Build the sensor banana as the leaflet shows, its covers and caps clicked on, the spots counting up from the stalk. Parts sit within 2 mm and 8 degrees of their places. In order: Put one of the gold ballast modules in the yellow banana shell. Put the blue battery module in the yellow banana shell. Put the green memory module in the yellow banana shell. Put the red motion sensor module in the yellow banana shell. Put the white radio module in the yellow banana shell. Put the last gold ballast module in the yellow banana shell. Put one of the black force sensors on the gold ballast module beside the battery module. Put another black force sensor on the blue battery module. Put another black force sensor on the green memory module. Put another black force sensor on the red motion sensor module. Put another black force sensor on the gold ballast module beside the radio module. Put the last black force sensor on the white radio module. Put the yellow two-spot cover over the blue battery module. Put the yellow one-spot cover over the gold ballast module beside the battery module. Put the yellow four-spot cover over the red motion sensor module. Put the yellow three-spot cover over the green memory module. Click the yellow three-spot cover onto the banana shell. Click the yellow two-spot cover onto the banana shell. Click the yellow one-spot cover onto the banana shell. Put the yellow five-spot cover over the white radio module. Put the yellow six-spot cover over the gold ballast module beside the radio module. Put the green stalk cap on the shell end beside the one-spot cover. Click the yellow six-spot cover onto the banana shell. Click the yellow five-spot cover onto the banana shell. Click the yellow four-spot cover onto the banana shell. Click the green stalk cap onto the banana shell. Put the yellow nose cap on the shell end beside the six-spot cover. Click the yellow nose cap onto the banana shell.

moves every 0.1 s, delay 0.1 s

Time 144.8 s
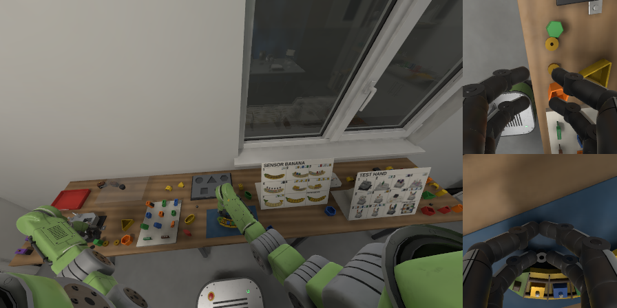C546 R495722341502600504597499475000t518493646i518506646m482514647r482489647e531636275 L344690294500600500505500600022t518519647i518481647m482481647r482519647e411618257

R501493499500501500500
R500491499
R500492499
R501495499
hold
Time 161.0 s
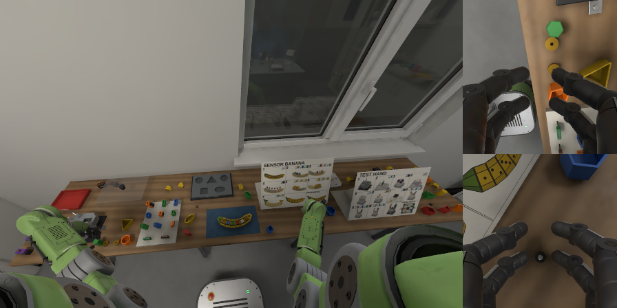C546 R617719339533591526561500421023t518480647i518520646m482520647r482480647e559641261 L344689295500600500505500600022t518519647i518481647m482481647r482519647e411617257

R502499500494500508500
R501500499497500504500
hold
R501499499
hold
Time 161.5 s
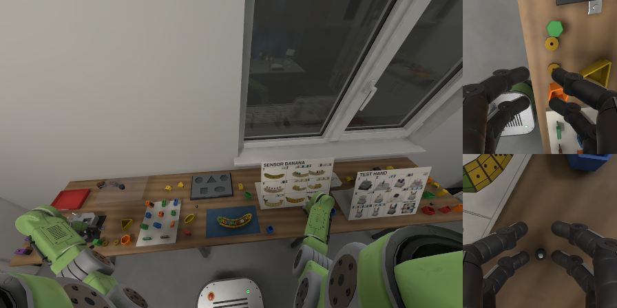C546 R617719339524595519561500421023t518480647i518520646m482520647r482480647e562639265 L344689294500600500505500600022t518519647i518481647m482481647r482519647e411617257

Rt500501500i500499500m500498500r500501500
R500503499m500499500
R499505498500500499500
R499505498
R500505498
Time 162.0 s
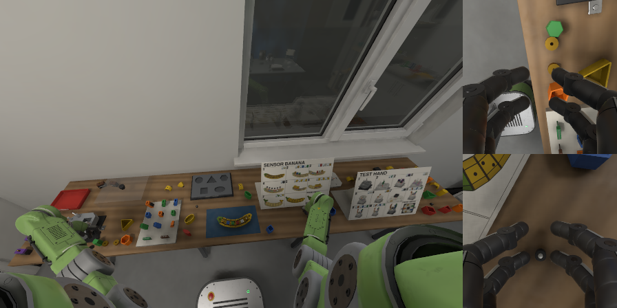C546 R617720339525595519561500421021t518481647i518519646m482519647r482481647e562639264 L344689294500600500505500600022t518519647i518481647m482481647r482519647e411617257

hold
hold
hold
Rt500504500i500497500m500497500r500503500
R501500499t500505500i500495500m500495500r500505500
Rt500505500
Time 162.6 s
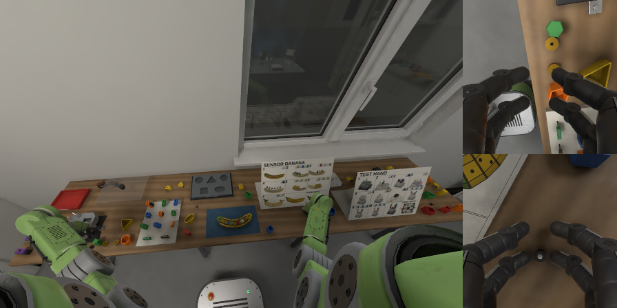C546 R617721339525595519561500421016t518485647i518516646m482517647r482483647e562639265 L344689295500600500505500600022t518519647i518481647m482481647r482519647e411617257

Rt500505500i500495500m500495500r500505500
Rt500505500i500495500m500495500r500505500
Rt500505500i500495500m500495500r500505500
Rt500505500i500495500m500499500r500500499
Rt500505500i500495500m500500499r500500499
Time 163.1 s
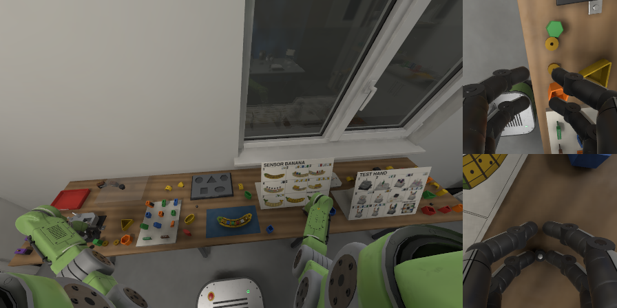C546 R617721339525595519561500421001t518492647i518509647m482513647r482487647e562639265 L344689295500600500505500600022t518519647i518481647m482481647r482519647e411617257

R500500500i500495500
R500497500t500502499i500497499m500495499r500505499
R500493499t500503498i500496497m500492498r500507498
R501491499t500504498i500495497m500492498r500507498
R501492499
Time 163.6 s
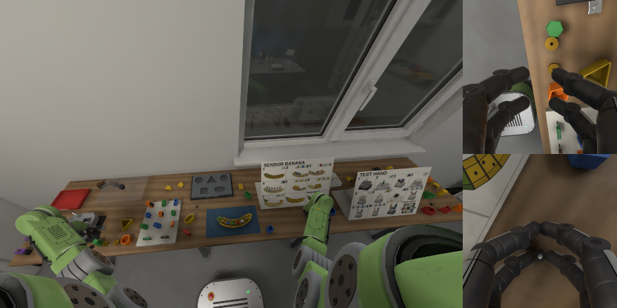C546 R617718339525595519561500421000t518495646i518507646m482512647r482487646e562639264 L344689294500600500505500600022t518519647i518481647m482481647r482519647e411617257

hold
R500498500
hold
hold
R501500499
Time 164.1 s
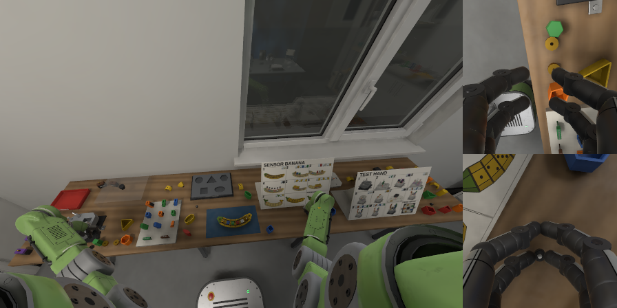C546 R617717339525595519561500421000t518495646i518507646m482512647r482487647e561639264 L344689294500600500505500600022t518519647i518481647m482481647r482519647e411617257

R501495499t500503498i500496498
R500486499
R496475498500501500500
R490465498500502500500t500502499
R475467497500504500500
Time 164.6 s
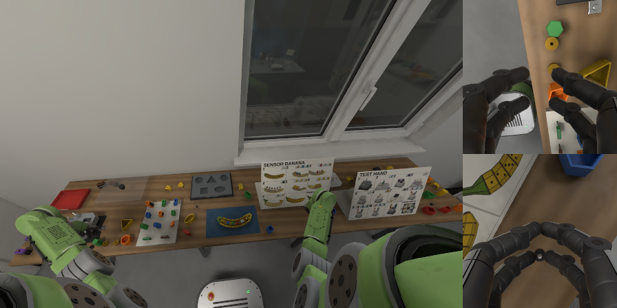C546 R615707339525595519560500420000t518495646i518507646m482512647r482487647e559638261 L344689294500600500505500600022t518519647i518481647m482481647r482519647e411617257

R456477496500508500500
R443489495499510501500
R438497495499510501500
R437500495500510501500
R438501494500511501500
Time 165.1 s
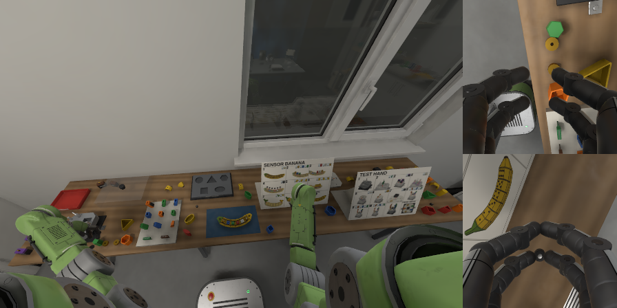C546 R586701336528595514545500411000t518494646i518507646m482512647r482487647e551639252 L344689295500600500505500600022t518519647i518481647m482481647r482519647e411617257

R438501494500511501500
R438501494500510501500
R438501494500510501500
R438500494499511501500
R438500494499511501500
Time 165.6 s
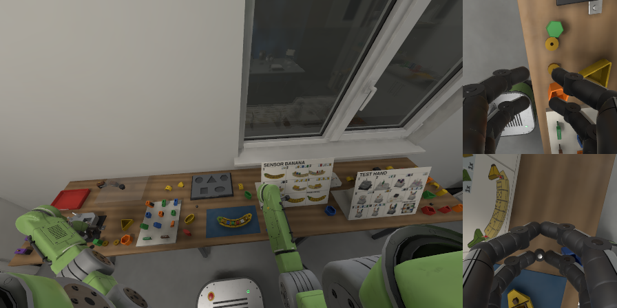C546 R551701333531595508527500404000t518494646i518507646m482512647r482487646e548639252 L344689295500600500505500600022t518519647i518481647m482481647r482519647e411617257

R438500494500510501500
R438501494500510501500i500497499
R438501494499511502500t500502499
R438500494499511502500
R438499494500511501500
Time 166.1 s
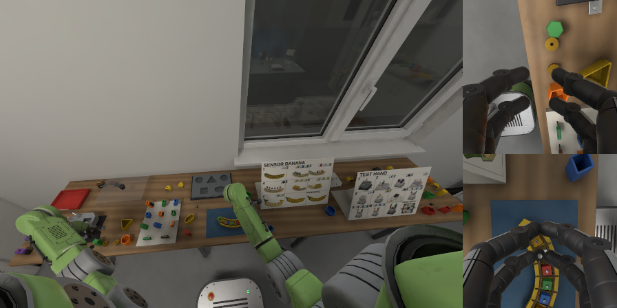C546 R518701330532595502507500400000t518494646i518507646m482512647r482487646e538637263 L344689295500600500505500600022t518519647i518481647m482481647r482519647e411617257

R442501495500510501500
R449506495500508501500
R463510496500506501500
R481514497500504502500
R494513498
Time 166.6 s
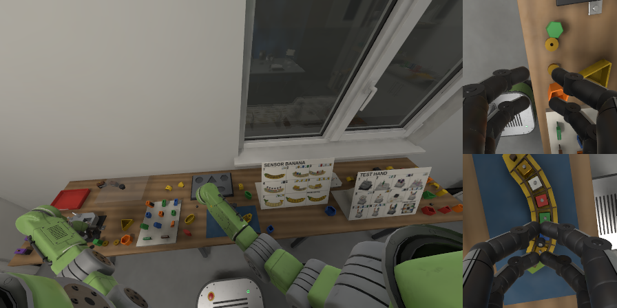C546 R495705328532595498494500400000t518494646i518507646m482507645r482492645e526634272 L344690294500600500505500600022t518519647i518481647m482481647r482519647e412617257

hold
hold
hold
R500500500500500500500
hold
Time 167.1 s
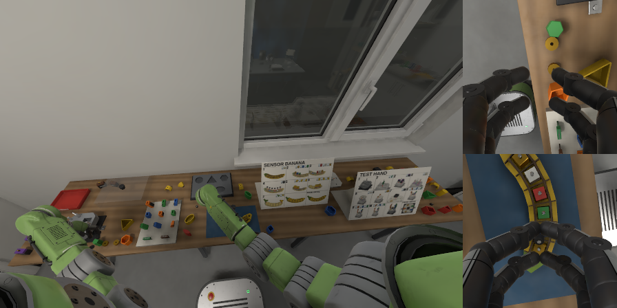C546 R494707328531595498493500400000t518494646i518507646m482507645r482492645e525635272 L344689294500600500505500600022t518519647i518481647m482481647r482519647e411617257

Ri500496499
R501499499500500501500t500501499i500498499m500499500r500501500
R501500499500501503500t500495500i500504500m500505501r500496501
R500501499501502505500t500488500i500510500m500510501r500491501
R500501499501502505500t500487501i500512501m500512501r500489501
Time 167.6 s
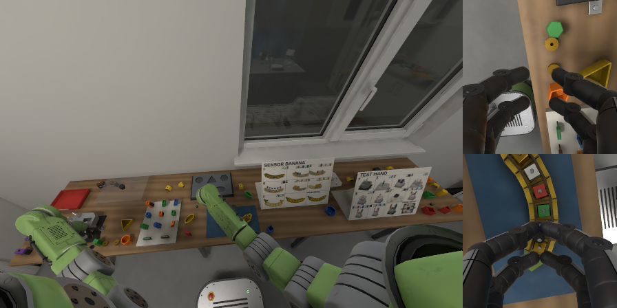C546 R494707328527596498492500400006t518489646i518511646m482511646r482489646e527635271 L344689294500600500505500600022t518519647i518481647m482481647r482519647e412617257

R500500500500501506500m500508501r500492501
R500501500500501506500t500497500i500504500
R499501500501502505500i500501500
R499501500501502505500
R499501500501502506500
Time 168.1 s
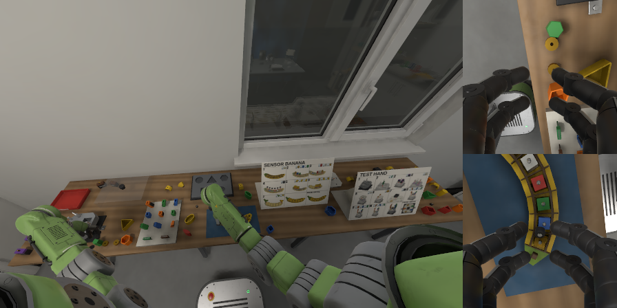C546 R492708328517598498489500401022t518481646i518519647m482518647r482481647e530637270 L344689294500600500505500600022t518519647i518481647m482481647r482519647e411617257

R500501499501502506500
R500501499501502505500
R499501500501501505500
R499501500501501506500
R500501500501502506500
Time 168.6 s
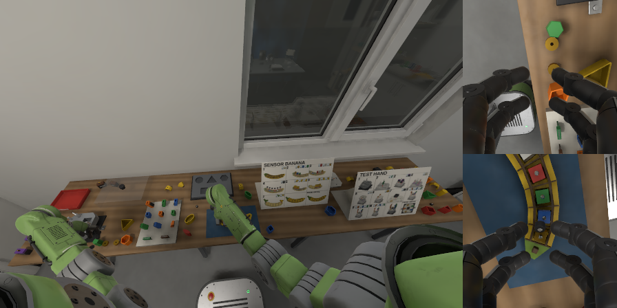C546 R491709329507600499486500401022t518481646i518519647m482518647r482481647e533639267 L344689294500600500505500600022t518519647i518481647m482481647r482519647e411617257

R500501499501502505500
R500501499501501505500
R500501499501501505500
R499501500501502506500
R499501500501502506500
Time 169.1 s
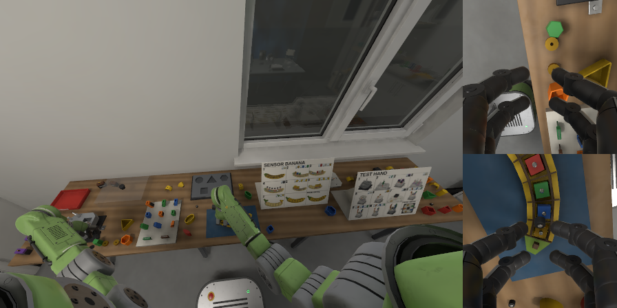C546 R490710329497600501483500401022t518481646i518519647m482518647r482481647e536640265 L344689294500600500505500600022t518519647i518481647m482481647r482519647e411617257

R500501500501502505500
R500501499501502505500
R500501499501501505500
R500500500501501504500
hold
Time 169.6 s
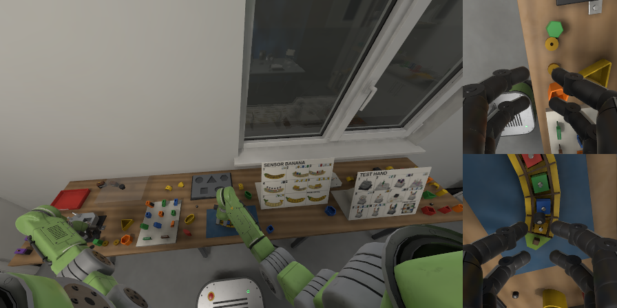C546 R489711329488599502480500402022t518481646i518519647m482518647r482481647e538641263 L344689294500600500505500600022t518519647i518481647m482481647r482519647e411617257

hold
hold
R501504499
R501508498
R501510498
R501509499
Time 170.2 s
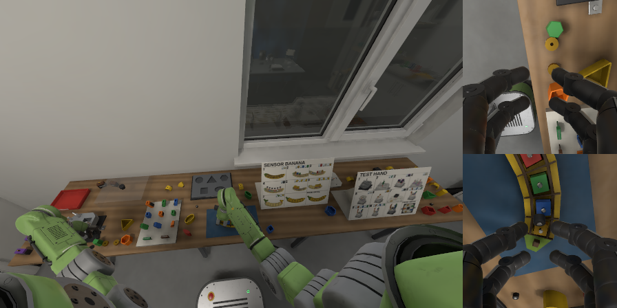C546 R489713329488599502480500402022t518481646i518519647m482518647r482481647e538642263 L344689294500600500505500600022t518519647i518481647m482481647r482519647e411617257

hold
hold
R501500499
R501500499500499500500
hold
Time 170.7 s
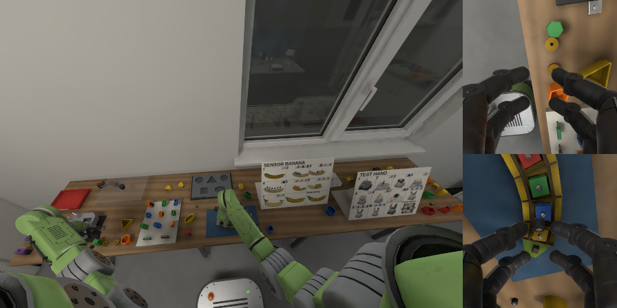C546 R489715329488599502480500402022t518481646i518519647m482518647r482481647e538642263 L344689294500600500505500600022t518519647i518481647m482481647r482519647e411617257

hold
R501499500
Rt500502500i500497500m500497500r500503500
R502499500t500504500i500495500m500495500r500505500
Rt500504500i500495500m500494500r500505500
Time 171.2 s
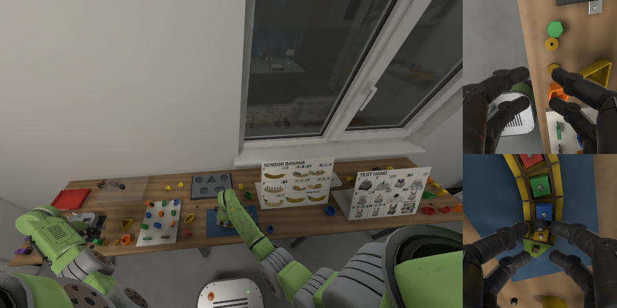C546 R489715329488599502481500402018t518483646i518517647m482516647r482483647e538642263 L344689294500600500505500600022t518519647i518481647m482481647r482519647e411617257

Rt500504500i500495500m500494500r500505500
Rt500504500i500495500m500494500r500505500
Rt500504500i500495500m500494500r500505500
Rt500499500i500499500m500494500r500505500
Ri500500499m500495500r500505500
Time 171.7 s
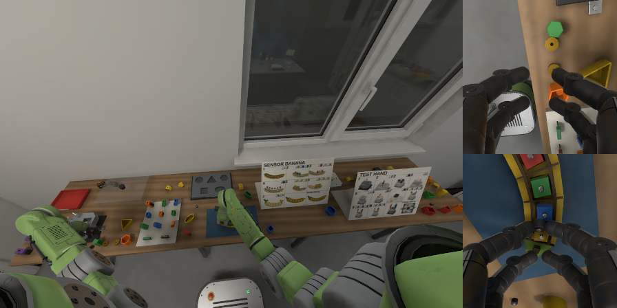C546 R490715329488599502481500402011t518486647i518513648m482508647r482491647e538642263 L344689294500600500505500600022t518519647i518481647m482481647r482519647e411617257

Rr500505500
Rt500505499i500493498m500495498r500504498
Rt500508497i500488496m500491495r500508495
Rt500508497i500488496m500490494r500509495
Rt500508497i500488495
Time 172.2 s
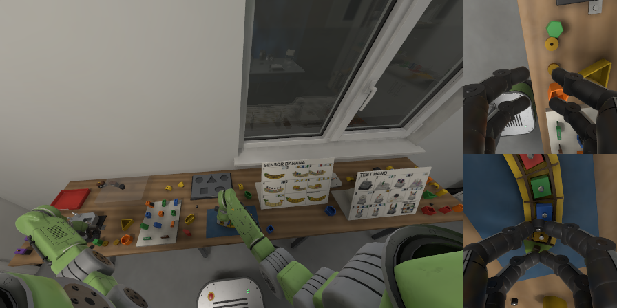C546 R490715329488599502481500402009t518487646i518511647m482505646r482493646e538642263 L344689294500600500505500600022t518519647i518481647m482481647r482519647e411617257

hold
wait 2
R501496499
R501492499500501500500
R500491500501504501500
R500492500501508503500
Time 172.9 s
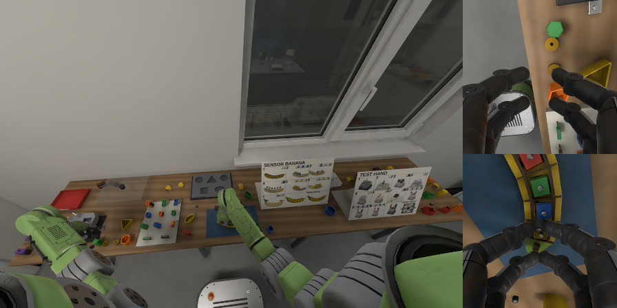C546 R489713329488599503478500402008t518487646i518511647m482505646r482493646e538642262 L344689294500600500505500600022t518519647i518481647m482481647r482519647e411617257

R501494501501514504500
R502496501502520505500
R501496502503524505500
R501496501503526506500
R501496501505526506500
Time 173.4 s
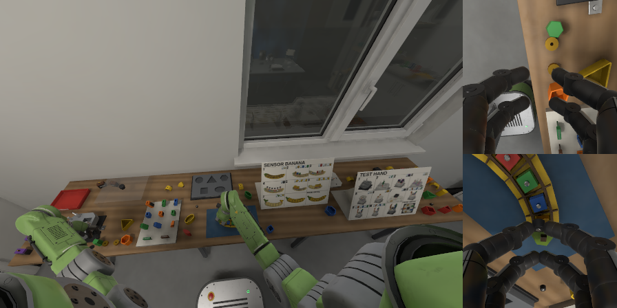C546 R489710331482598513443500418008t518487646i518511647m482505646r482493646e542643257 L344689294500600500505500600022t518519647i518481647m482481647r482519647e411617257

R501497500506526507500
R501498499509522509500
R502499498512518510500
R501499497515516510500
R501500496515516509500
